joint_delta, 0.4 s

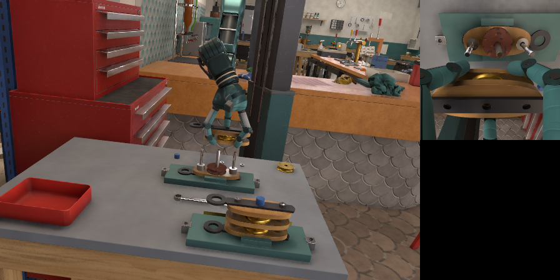R joints -64 25 87 35 -92 123, 222 438 971, -1 -2 -100, 63 -78 1, 65, tips 0 -39 151, 31 18 151, -41 24 152. Torso joints 801. Base. Camera 545 1287 1277, -29 -90 -33, -96 28 10

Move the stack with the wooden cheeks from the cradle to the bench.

R471385640491492538485t499511497i472500491m539481484 B500500500
